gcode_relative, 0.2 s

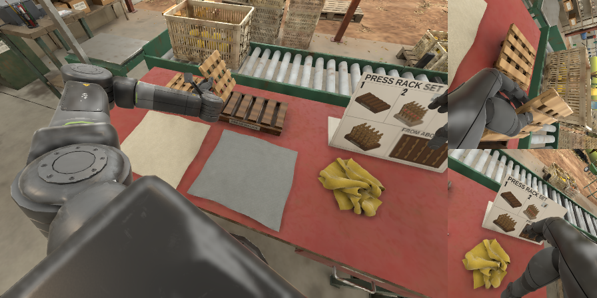R 473 -134 1183, 0 0 -100, 100 0 0, 96, tips 15 -12 123, 21 106 124, 4 106 125, -13 107 122, -28 104 102. L 512 474 1010, 96 29 0, 24 -78 59, 10, tips 15 -32 124, 22 -57 126, 5 -58 122, -12 -58 121, -27 -55 109. Base. Head 37 54. Camera 56 46 1419, 45 35 -82, 61 -80 -1

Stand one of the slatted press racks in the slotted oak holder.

T2 G91 G1 X10.3 Y-26.6 Z0.5 A5.6 B1.9 C0.1 S0.0
